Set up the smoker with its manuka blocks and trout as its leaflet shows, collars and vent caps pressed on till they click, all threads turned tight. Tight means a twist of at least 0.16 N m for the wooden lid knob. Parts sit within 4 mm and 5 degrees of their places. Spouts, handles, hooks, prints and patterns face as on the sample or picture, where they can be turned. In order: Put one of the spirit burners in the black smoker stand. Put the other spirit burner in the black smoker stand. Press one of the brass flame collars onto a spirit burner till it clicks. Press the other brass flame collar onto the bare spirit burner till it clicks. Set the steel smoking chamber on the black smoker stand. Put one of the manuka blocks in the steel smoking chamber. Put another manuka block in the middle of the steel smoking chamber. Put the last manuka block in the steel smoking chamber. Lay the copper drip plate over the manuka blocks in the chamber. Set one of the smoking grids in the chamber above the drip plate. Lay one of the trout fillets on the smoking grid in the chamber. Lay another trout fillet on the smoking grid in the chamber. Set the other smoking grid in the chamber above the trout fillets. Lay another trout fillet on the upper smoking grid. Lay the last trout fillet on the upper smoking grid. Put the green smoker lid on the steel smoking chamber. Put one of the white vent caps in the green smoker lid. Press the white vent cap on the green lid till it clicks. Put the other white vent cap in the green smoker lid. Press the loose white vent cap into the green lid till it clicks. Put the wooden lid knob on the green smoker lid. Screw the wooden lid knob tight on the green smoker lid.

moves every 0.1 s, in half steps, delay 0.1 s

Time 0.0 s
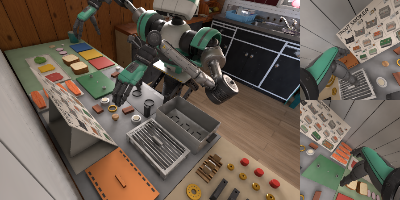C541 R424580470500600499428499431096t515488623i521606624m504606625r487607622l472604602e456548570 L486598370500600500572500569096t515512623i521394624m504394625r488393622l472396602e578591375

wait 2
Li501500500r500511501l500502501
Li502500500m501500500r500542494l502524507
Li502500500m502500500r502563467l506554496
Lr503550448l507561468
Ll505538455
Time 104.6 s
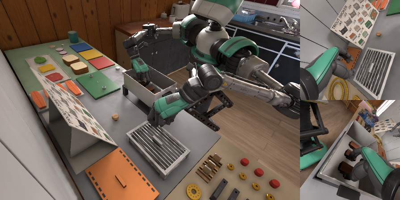C541 R500630449501600500565500424053t515512624i524581626m506581625r490541565l478540559e506590543 L516608340501600500599499513027t515474624i524432625m506432625r490460566l479461560e621579346

R492398514500508500500 L440568447500468500500
R485410534500520500500 L440568447498468501500
R472428560500534500500 L440568447498468501500
R462452579500544500500e531476579 L441566449498466501500
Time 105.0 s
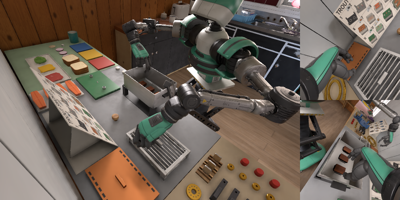C541 R497610453501600500557500418054t515512624i524581626m506581625r490540566l478540559e507582549 L504622329501600501594499535027t515474624i524432625m506432625r490460566l479461560e609584345

R457476589500550500500e543484591 L441568449498466501500
R454492593502554499500e551490588 L441568446498466501500
R455496595502554499500 L441570446498468501500
R454494593501554502500 L448558454498472501500
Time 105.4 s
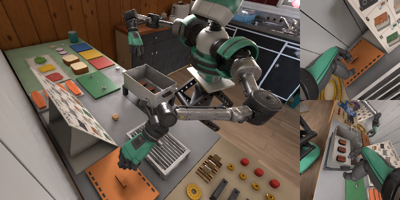C541 R488605472501600500523500403054t515512624i524581626m506581625r490540566l478540559e518580568 L491636318501600501583498556027t515474624i524432625m506432625r490460566l479461560e593589348

R455496595501556502500 L461544465498478501500
R455494595501556502500 L476524479498486501500
R455494595500554500500 L490510490
R455496595500554500500
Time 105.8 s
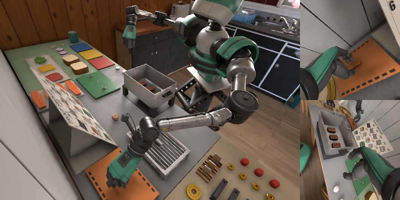C541 R477604495500600500478500402054t515512624i524581626m506581625r490540566l478540559e530579581 L484645312501600501574498567027t515474624i524432625m506432625r490460566l479461560e584591351

R454494593501554502500
R454494593503554501500
R454496593503554501500
R454496593501554502500
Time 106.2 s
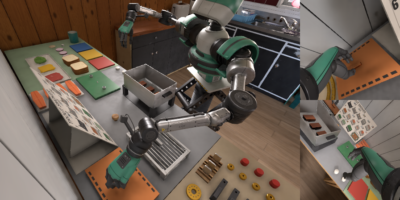C541 R468603514500600500442500418054t515512624i524581626m506581625r490540566l478540559e541578588 L484645311501600501574499567027t515474624i524432625m506432625r490460566l479461560e584591351

R454496593501554502500
R462494582501548502500
R470496561501536502500
R481498536500522500500
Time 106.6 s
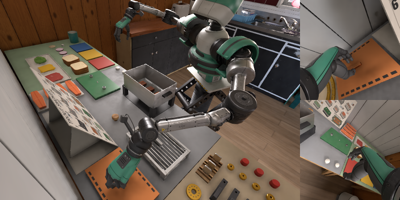C541 R460603530500600500420500440054t515512624i524581626m506581625r490540566l478540559e546577591 L484645312501600501574499567027t515474624i524432625m506432625r490460566l479461560e584591351

R493498516
hold
hold
hold
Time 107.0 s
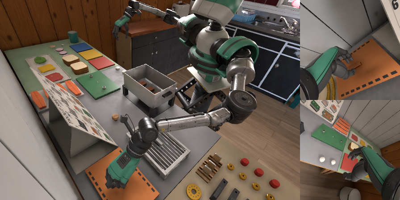C541 R459602533500600500416500446054t515512624i524581626m506581625r490540566l478540559e546577591 L484645311501600501574499567027t515474624i524432625m506432625r490460566l479461560e584591351

R500500500
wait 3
L502506503
L503514505
L504518502498498501500
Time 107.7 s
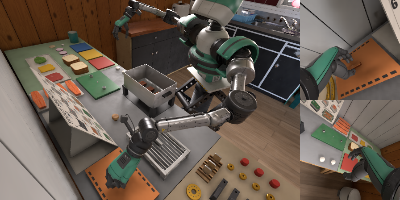C541 R459602533500600500416500446054t515512624i524581626m506581625r490540566l478540559e546577591 L484646312501600501574499567027t515474624i524432625m506432625r490460566l479461560e585592351

L502520499
L500522500500500500500
L500522500
L500514500
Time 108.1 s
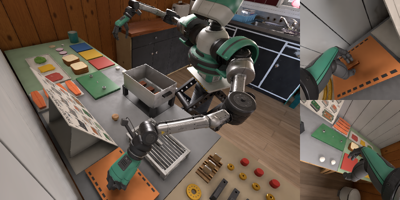C541 R459602533500600500416500446054t515512624i524581626m506581625r490540566l478540559e546577591 L484651312501600501574499567027t515474624i524432625m506432625r490460566l479461560e585594351

L500506500
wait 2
Lt500496500i500504500m500504500
hold
Lt500496500i500505500m500504500
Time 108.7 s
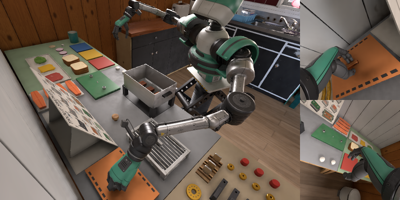C541 R459602533500600500416500446054t515512624i524581626m506581625r490540566l478540559e546577591 L484651312500600500574499567024t515472624i524434625m506434625r490460566l479461560e584594351

Lt500497500i500505500m500504500
Lt500497500i500505500m500504500
Lt500497500i500505500m500505500
Lt500497500i500505500m500505500
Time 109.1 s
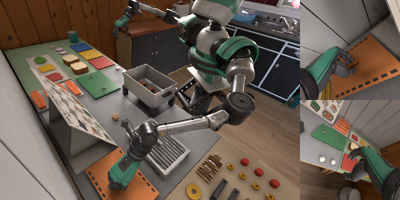C541 R459602533500600500416500446054t515512624i524581626m506581625r490540566l478540559e546577591 L484651312500600500574499567014t515468624i524439626m506439625r490460566l479461560e584594351

Lt500497500i500501500m500499500
Lt500497500i500499500m500498500
Lt500497499i499503499m500502499l500500499
Lt500492497i499506498m500507498r500500497l500500498
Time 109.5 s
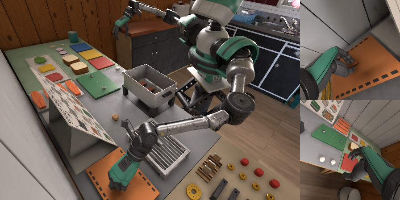C541 R459602533500600500416500446054t515512624i524581626m506581625r490540566l478540559e546577591 L484651312500600500574499567010t515466624i524441626m506440625r490460566l479461560e584594351

Lt501487496i498510497m499509497l501500497
L500486500t501486495r500500497
L500460500r500500497l501499497
L500426500r500500497
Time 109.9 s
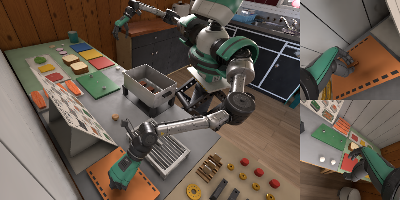C541 R458602533500600500416500446054t515512624i524581626m506581625r490540566l478540559e546577591 L484648312501600501574499567007t515465624i523443625m506443625r490460562l479460556e585593351

L501398502i499508497r500500497l500500498e504464491
L508384507r500500497l500500498e512456489
L520386514
L538402526r500499497l500499498
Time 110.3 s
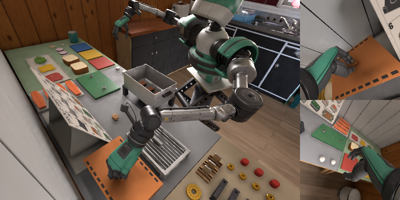C541 R458602533500600500416500446054t515512624i524581626m506581625r490540566l478540559e546578591 L486627313500600500574500567007t515465624i524443625m506443625r490460559l479460554e588585349

L562424543
L579446558
L584462570r499499499l500499498
L576472581
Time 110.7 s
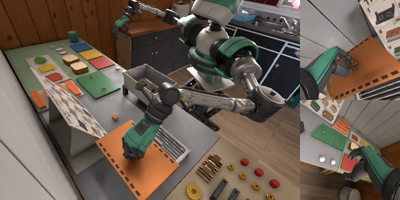C541 R459602533500600500416500445054t515512624i524581626m506581625r490540566l478540559e546578591 L500615324500600500574500567007t515465624i524443625m506443625r490459557l478459552e603582345

L562476591
L544476601r500498499
L528476609
L514476612
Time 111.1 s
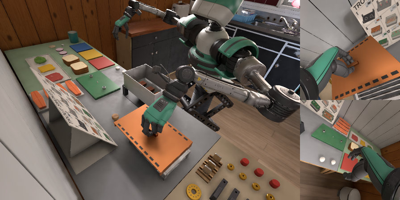C541 R459602533500600500416500446054t515512624i524581626m506581625r490540566l478540559e546578591 L511610344500600500574500567007t515465624i524443625m506443625r490457556l478458551e612580345

L503478614
L497478615e450494501
L492478615e437492504
L492476615e430496506
